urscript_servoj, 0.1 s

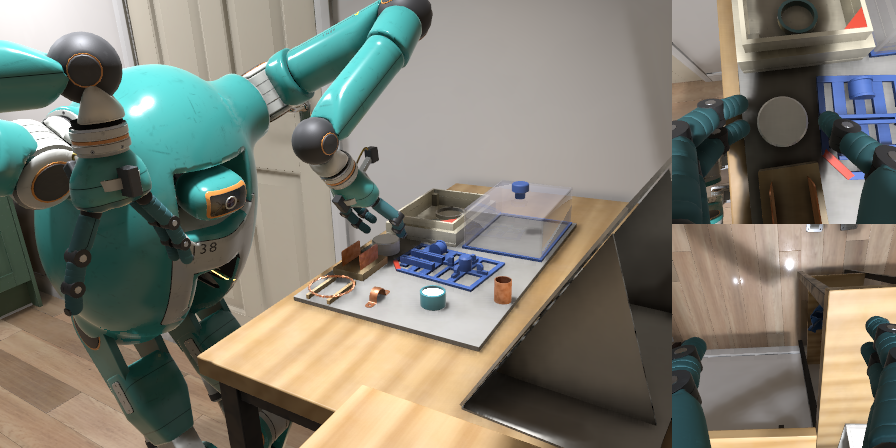R joints -3 114 47 133 -61 89 147, 311 -295 161, 0 0 -100, 0 100 0, 126, tips 0 -75 146, 12 74 147, -12 74 147. L joints 134 44 -109 127 -81 93 92, 366 181 59, 11 60 -79, 98 -18 0, 57, tips 0 38 146, 12 -37 147, -12 -37 147. Torso joints 416. Base. Camera 878 -652 437, -56 75 -35, 82 57 -8
servoj([-0.0476, 1.9898, 0.8242, 2.3198, -1.0562, 1.5510, 2.5570]) # right
rq_move(0) # right
set_thumb([0.000, -0.075, 0.146]) # right
set_index([0.012, 0.074, 0.147]) # right
set_middle([-0.012, 0.074, 0.147]) # right
servoj([2.3427, 0.7701, -1.9090, 2.2166, -1.4059, 1.6281, 1.6035]) # left
rq_move(139) # left
set_thumb([0.000, 0.038, 0.146]) # left
set_index([0.012, -0.037, 0.147]) # left
set_middle([-0.012, -0.037, 0.147]) # left
set_torso([0.416])
set_base([0.000, 0.000, 0.0000])

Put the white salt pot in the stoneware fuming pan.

servoj([2.3271, 0.7600, -1.9188, 2.2112, -1.4206, 1.6232, 1.6143]) # left
